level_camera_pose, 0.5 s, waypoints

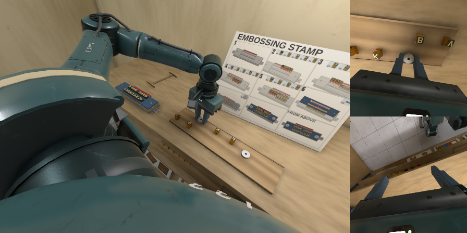R 438 187 -236, 0 100 0, -65 0 76, 110. L 101 413 377, 0 100 0, -64 0 76, 25. Base. Head 49 47. Camera 444, 0 73 68, 100 0 0
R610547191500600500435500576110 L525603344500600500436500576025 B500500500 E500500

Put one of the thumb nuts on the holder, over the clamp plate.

L522591346500600500426500568000
